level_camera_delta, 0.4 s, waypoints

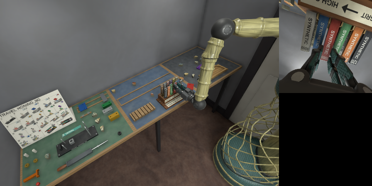R 214 797 843, -53 -4 85, -85 0 -53, 24. Base. Camera 954, -8 71 70, 99 11 0

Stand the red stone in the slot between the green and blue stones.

R500505500499500500490 B500500500
